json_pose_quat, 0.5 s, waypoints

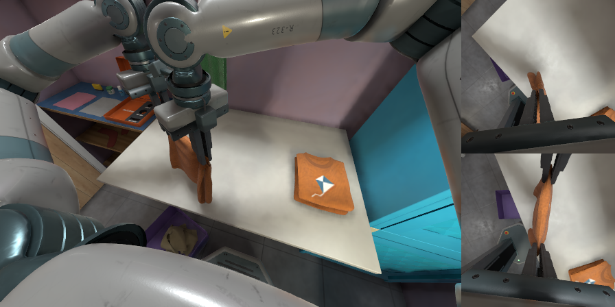R 340 166 258, -1 0 -100, 88 -48 -1, 8. L 421 314 258, -6 -9 -99, 88 -48 -1, 7. Base. Head 18 50. Camera 128 27 569, 61 20 -77, 31 -95 0
{"right": {"position": [0.340, 0.166, 0.258], "rotation": [0.003, -0.860, -0.510, 0.003], "gripper": 0.008}, "left": {"position": [0.421, 0.314, 0.258], "rotation": [0.022, 0.859, 0.509, -0.048], "gripper": 0.007}, "base": [0.000, 0.000, 0.000], "head": [0.313, 0.874]}

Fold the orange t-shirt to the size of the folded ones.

{"right": {"position": [0.315, 0.201, 0.243], "rotation": [0.048, -0.860, -0.508, 0.029], "gripper": 0.006}, "left": {"position": [0.396, 0.349, 0.243], "rotation": [-0.020, 0.857, 0.509, -0.073], "gripper": 0.005}}
